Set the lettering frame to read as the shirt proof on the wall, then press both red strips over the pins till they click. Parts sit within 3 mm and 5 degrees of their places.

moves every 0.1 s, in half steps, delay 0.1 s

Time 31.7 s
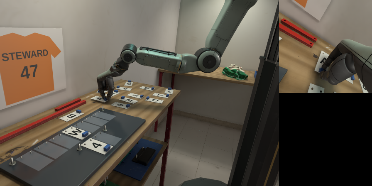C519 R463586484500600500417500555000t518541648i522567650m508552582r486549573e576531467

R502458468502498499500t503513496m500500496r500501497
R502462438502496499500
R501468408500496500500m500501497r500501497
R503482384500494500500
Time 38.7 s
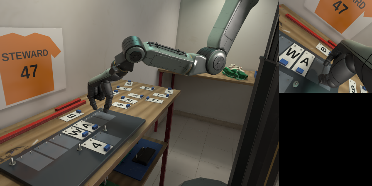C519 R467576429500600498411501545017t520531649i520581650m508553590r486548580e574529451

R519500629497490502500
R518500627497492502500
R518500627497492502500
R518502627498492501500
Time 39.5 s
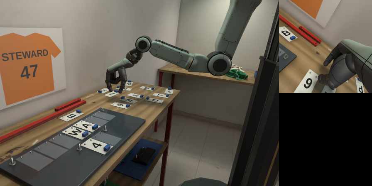C519 R475576486498600491405501532017t520531649i520581650m508553590r486548580e590534469

R516502628498492501500
R516502628498492501500
R518500627498492501500
R519500629497492502500
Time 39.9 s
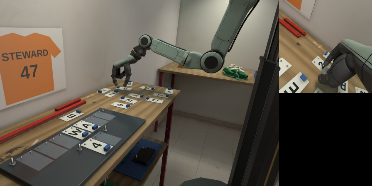C519 R480576517497599488403500524017t520531649i520581650m508553590r486548580e585532479

R519500629496492500500
R518500627497490499500
R516500628498490501500
R516500628498492501500
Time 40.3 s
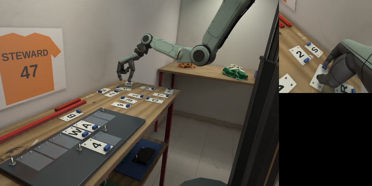C519 R483576542497599485402500518017t520531649i520581650m508553590r486548580e580529490

R518498622497492499500
R517500614497492499500
R514506597498494501500
R511514580498496501500
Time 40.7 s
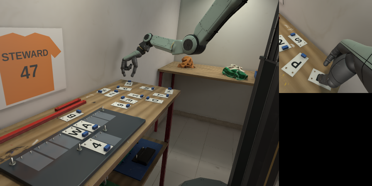C519 R487576568498598481401500511017t520531649i520581650m508553590r486548580e572519510

R508528556500496500500
R506538536
R503534517
R500522504
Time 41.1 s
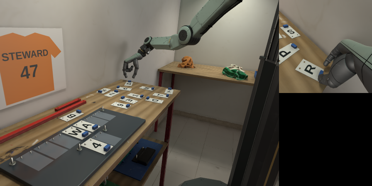C519 R488583579498598480400500509017t519531649i520581650m508553590r486548580e568508523

hold
R499502498
hold
hold
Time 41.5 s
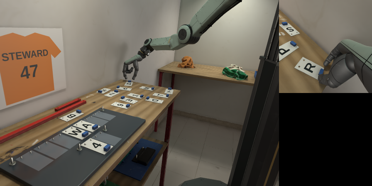C519 R488585579498598481400500509017t519531649i520581650m508553590r486548580e567507524

hold
hold
hold
R499500498
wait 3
R500506500i500499500
